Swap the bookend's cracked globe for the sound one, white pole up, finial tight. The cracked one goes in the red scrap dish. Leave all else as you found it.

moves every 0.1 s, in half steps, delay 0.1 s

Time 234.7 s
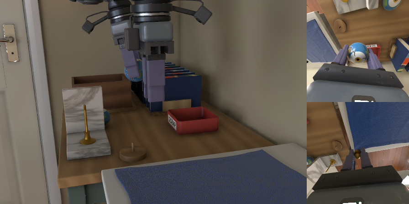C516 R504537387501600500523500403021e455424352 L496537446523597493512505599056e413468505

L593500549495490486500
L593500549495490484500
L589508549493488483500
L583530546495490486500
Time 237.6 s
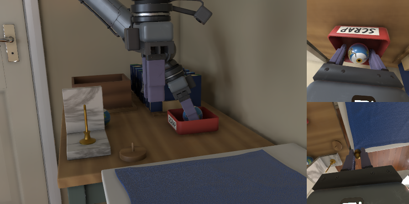C516 R504537387501600500523500403021e455424352 L533575466541591490500511599068e443467491

hold
L500480500
L500458500
L496440502500498506500
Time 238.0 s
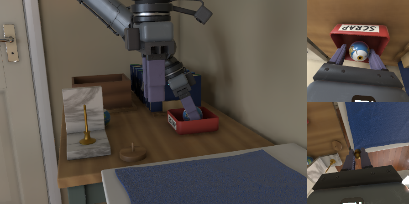C516 R504537387500600500523500403021e455424352 L532570466541591490500511599068e439468492

L490426503501494510503
L466424503501492514500
L436436503503490518500
L411462505502488520500
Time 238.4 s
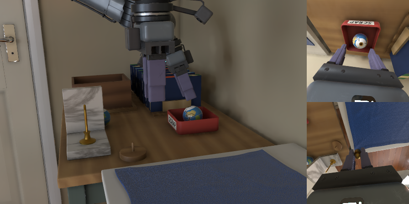C516 R504537387500600500523500403021e456424352 L525554467532595493493509599068e426469495

L399486504503490518504
L393498506503492516500e430496519
L391502506501492516500e432492519
L393502506501490516500
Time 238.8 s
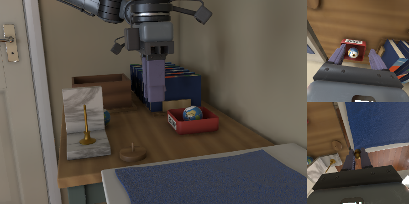C516 R504537387500600500523500403021e455424352 L504552468521598496486507599072e414469497

L393502504503492516500
L393502504503492518503
L397504506503492516500
L401514505501492516500
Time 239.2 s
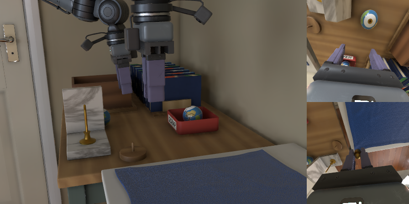C516 R504537387500600500523500403021e455424352 L481553469509600499478503598075e399466501

L409526505501492516500
L440534501501494510500
L474536500
L492524501
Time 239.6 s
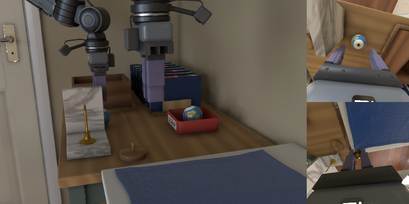C516 R504537387501600500523500403021e455424352 L464560470500600500474500596075e390463501

hold
L500500500
hold
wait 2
L500520502
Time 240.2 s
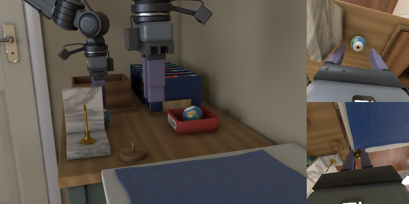C516 R504537387501600500523500403021e455424352 L464561470500600500474500596075e390463501

L502540502
L502554500
L502558500
L500544500
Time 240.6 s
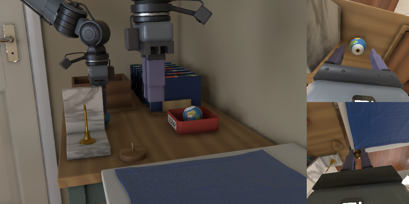C516 R504537387501600500523500403021e455424352 L464570470500600500474500596075e395465498

L498528498
L500518500
L500510500
L500504500
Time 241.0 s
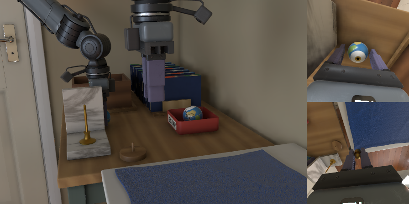C516 R504537387501600500523500403021e455424352 L464576470500600500474500596075e397466497

hold
hold
L500500500500500500471
hold
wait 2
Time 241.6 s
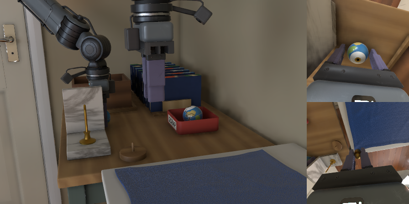C516 R504537387501600500523500403021e455424352 L464577470500600500474500596075e398466496

hold
hold
hold
hold
L500482500
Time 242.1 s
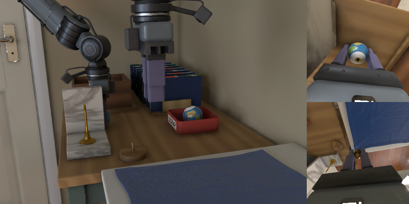C516 R504537387501600500523500403021e455424352 L464577470500600500474500596056e398466496

L500462500
L500440502
L502422500
L500412500
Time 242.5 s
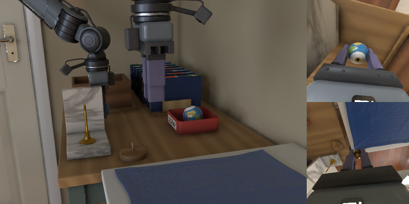C516 R504537387500600500523500403021e455424352 L464569470500600500474500597056e393464498

L500408496
L499408484
L500412470500502500500
L499434456500514500500
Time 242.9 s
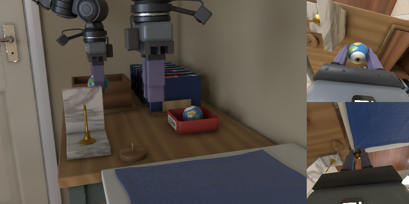C516 R504537387500600500523500403021e455424352 L464546468500600500474500597056e388461507

L500456446500526500500
L499472434500530500500
L498484424500532502500
L498494418500534502500
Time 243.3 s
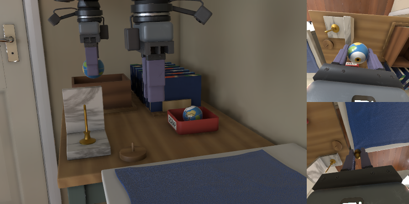C516 R504537387501600500523500403021e455424352 L464537457501600500490500599056e396463513

L499498412500534500500
L496504417500534500500
L497508428498530500500
L498516446498522502500
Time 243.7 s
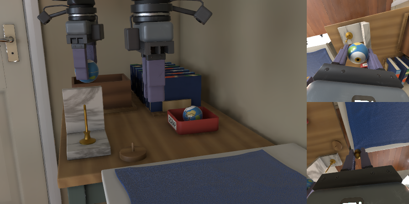C516 R504537387501600500523500403021e455424352 L463537438500600501516499599056e410467509

L497526462500512502500
L500532480500506500500
L501532490
L500520498
